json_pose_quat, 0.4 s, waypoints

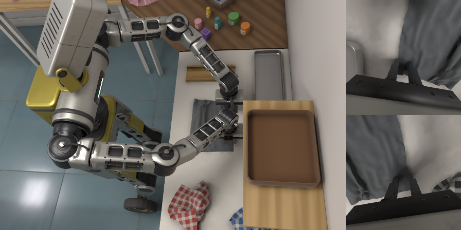R 524 -10 14, 2 0 -100, 100 0 2, 27. L 522 141 15, 1 0 -100, -100 0 -1, 24. Base. Camera 549 -502 1222, -20 44 -88, 98 10 -17
{"right": {"position": [0.524, -0.010, 0.014], "rotation": [0.007, 0.708, 0.706, 0.008], "gripper": 0.027}, "left": {"position": [0.522, 0.141, 0.015], "rotation": [0.005, -0.706, 0.708, -0.005], "gripper": 0.024}, "base": [0.000, 0.000, 0.000]}

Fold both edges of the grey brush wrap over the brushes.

{"right": {"position": [0.523, -0.010, 0.013], "rotation": [0.006, 0.708, 0.706, 0.007]}, "left": {"position": [0.522, 0.141, 0.013]}}
